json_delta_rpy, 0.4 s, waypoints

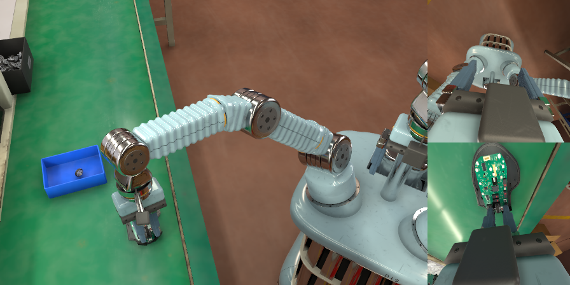R 573 -420 26, 9 16 -98, -87 50 0, 21. L 313 -3 212, 0 0 -100, 0 -100 0, 94. Camera 913 -32 833, -58 -37 -73, -53 85 -1

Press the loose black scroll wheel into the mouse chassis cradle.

{"right": {"position": {"x": 1.0, "y": -0.6, "z": 2.0}, "rotation": {"roll": -0.1, "pitch": -0.1, "yaw": 0.0}, "grip": 0.37}, "left": {"position": {"x": 0.0, "y": 0.5, "z": -0.4}, "rotation": {"roll": -0.1, "pitch": -0.1, "yaw": 0.0}}}
